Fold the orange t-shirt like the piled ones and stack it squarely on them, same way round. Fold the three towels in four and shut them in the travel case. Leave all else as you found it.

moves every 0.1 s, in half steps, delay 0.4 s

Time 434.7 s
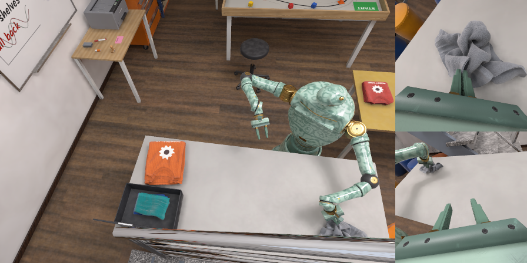C558 R579875466517558420402501479044e560850582 L681925339546580462412539474003e723876387

R504508498496500499500 L498454503
R505508496496500499500 L498444503
R505508496496500499500 L498444503
R505508496496500499500 L496444502
R505510496496500499500 L494444506e497454493
R505510496494498498500 L484442513499506502500e497446493
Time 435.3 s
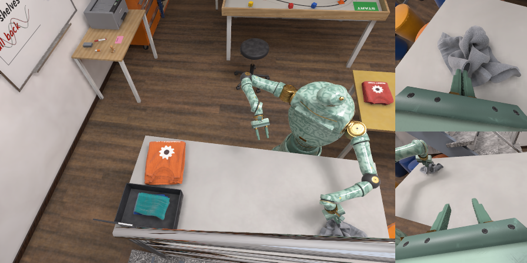C558 R580876466517556419402501479050e560851582 L680919340546580462411539475003e723873387

R507508497 L475440519496512502500e501440496
R506508499496500499500 L469442525495514504500e501440498
R504510498496500499500 L469440525497514505500e496440499
R505510496494500498500 L469440525498516503500e492442502
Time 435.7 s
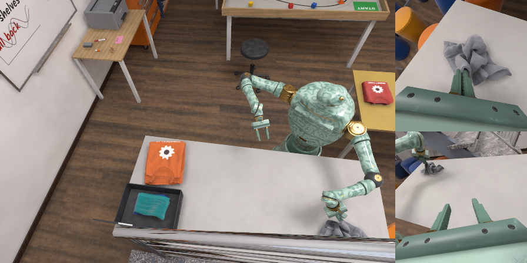C558 R580879464518553417402501479050e560852582 L679907340546580462411539475003e723866386

R505508496 L467440524498516503500e491448503
R505508496496500499500 L466440525497516505500e492456504
R505508496496500499500 L469440525495514504500e491456506
R505508496494500498500 L469440525495514504500e488458507
